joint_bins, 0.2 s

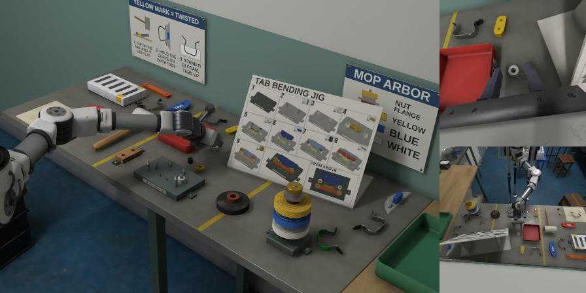R joints -53 90 100 71 131 48 -62, 990 265 841, 70 32 -64, 42 -91 0, 42. Torso joints 567. Base. Camera 113 -1139 1816, 46 72 -52, 85 -53 2

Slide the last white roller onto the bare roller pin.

132 124 129 118 129 123 131 97 128 128 128 128
